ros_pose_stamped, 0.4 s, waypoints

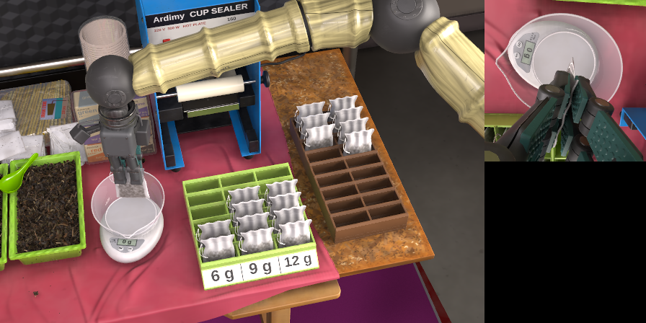R 914 -103 152, 1 0 -100, 44 -90 1, 5. Base. Camera 235 640 1274, 34 -58 -74, -87 -48 -2
pose: {position: {x: 0.9138, y: -0.1031, z: 0.1521}, orientation: {x: 0.975, y: 0.223, z: 0.007, w: 0.002}}
gripper: {position: 0.0048}
base: {forward: 0.0000, left: 0.0000, turn_left: 0.000}

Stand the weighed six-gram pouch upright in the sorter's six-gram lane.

pose: {position: {x: 0.8423, y: -0.1210, z: 0.1766}, orientation: {x: 0.959, y: 0.284, z: 0.003, w: 0.005}}
gripper: {position: 0.0035}
base: {forward: 0.0001, left: 0.0002, turn_left: 0.000}
